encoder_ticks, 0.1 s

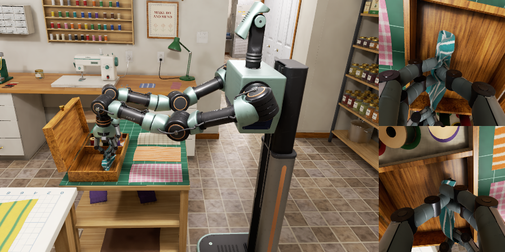R joints 61 -16 45 -2 -103 -159, 670 -50 952, 4 12 -99, -99 14 -2, 0, tips 0 2 143, 12 5 145, -12 13 146. L joints 61 -17 44 -3 -102 -160, 670 51 948, 4 -10 -99, 99 12 3, 0, tips 0 2 144, 12 -13 145, -12 -10 146. Torso joints 699. Base. Camera 398 1207 1582, -7 -92 -40, -100 6 3
2740,1862,2560,2026,879,242,0,0,2,143,12,5,145,-12,13,146,2741,1859,2550,2014,885,230,0,0,2,144,12,-13,145,-12,-10,146,699,0,0,2048

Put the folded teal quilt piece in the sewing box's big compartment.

2736,1862,2560,2022,897,239,0,0,10,139,12,-1,143,-12,5,143,2735,1860,2555,2010,900,226,0,0,-8,139,12,-10,144,-12,1,142,699,0,0,2048
